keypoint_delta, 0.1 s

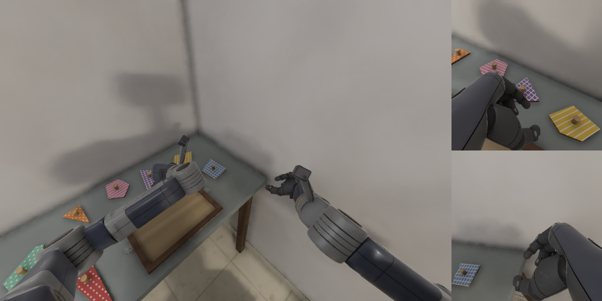R 141 427 340, -56 63 54, 70 0 71, 17, tips 15 24 124, 15 69 125, 6 43 74, -10 40 66, -22 39 60. L -204 508 473, 2 71 71, 100 0 -2, 17, tips 15 -24 124, 15 -69 126, 6 -43 74, -10 -40 66, -21 -39 60. Base. Head 0 41. Camera 1360, 0 66 75, 100 0 0

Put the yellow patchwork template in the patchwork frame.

R500500500503501503497501497t500500500i500499500m500500500r500500500l500500500 L510500513476503501485503494t500500500i500500500m500499500r500500500l500500499 B500500500 E500500
